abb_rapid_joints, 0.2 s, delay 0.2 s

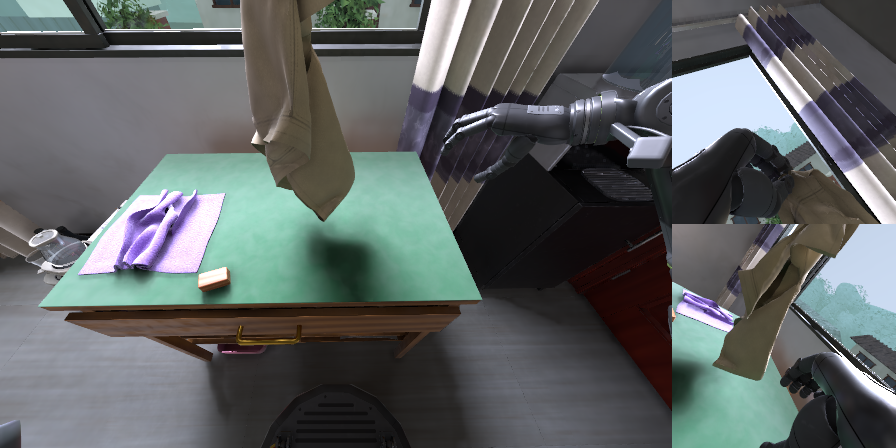R joints 64 56 -20 102 102 -73 -24, 527 -239 389, 23 37 -90, 47 77 44, 66, tips 15 6 125, 21 87 125, 4 87 126, -12 88 121, -28 89 109. L joints 128 18 -39 65 62 -60 16, 588 63 848, 72 -48 -50, -41 28 -87, 0, tips 19 -51 120, 22 -63 127, 4 -54 124, -13 -51 122, -27 -53 109. Torso joints 170. Base. Head 0 39. Camera 170 -1 631, 65 0 -76, 0 -100 0
T_ROB_R: MoveAbsJ [64.4,55.5,-19.7,101.5,102.3,-73.4,-24.2], vmax, fine, tool0;
T_ROB_R: g_MoveTo 65.8;
T_ROB_R: Set_thumb [14.7,6.3,124.5];
T_ROB_R: Set_index [21.0,87.1,125.1];
T_ROB_R: Set_middle [3.7,87.2,125.6];
T_ROB_R: Set_ring [-12.3,87.5,121.3];
T_ROB_R: Set_little [-27.9,89.1,109.3];
T_ROB_L: MoveAbsJ [128.2,18.0,-39.2,64.6,62.0,-60.3,15.5], vmax, fine, tool0;
T_ROB_L: g_MoveTo 0.0;
T_ROB_L: Set_thumb [18.7,-51.2,120.0];
T_ROB_L: Set_index [21.7,-62.6,127.0];
T_ROB_L: Set_middle [4.1,-54.0,124.4];
T_ROB_L: Set_ring [-12.5,-51.0,122.0];
T_ROB_L: Set_little [-27.0,-53.1,109.3];
Set_torso [169.9];
Set_base [0.0,0.0,0.0];
Set_head [0.0,39.0];

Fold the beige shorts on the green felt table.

T_ROB_R: MoveAbsJ [65.2,56.0,-19.9,107.5,100.6,-74.2,-28.2], vmax, fine, tool0;
T_ROB_R: g_MoveTo 58.1;
T_ROB_R: Set_thumb [15.7,13.2,124.0];
T_ROB_R: Set_index [21.0,81.9,125.1];
T_ROB_R: Set_middle [3.8,83.1,125.2];
T_ROB_R: Set_ring [-12.2,84.6,121.3];
T_ROB_R: Set_little [-27.9,87.7,109.3];
T_ROB_L: MoveAbsJ [128.5,18.0,-41.1,62.9,63.3,-58.2,14.8], vmax, fine, tool0;
T_ROB_L: Set_thumb [21.4,-80.3,100.1];
T_ROB_L: Set_index [18.9,-32.4,113.4];
T_ROB_L: Set_middle [4.5,-44.2,118.6];
T_ROB_L: Set_ring [-12.5,-50.9,121.9];
T_ROB_L: Set_little [-27.1,-53.0,109.4];
Set_base [-0.2,0.0,0.0];
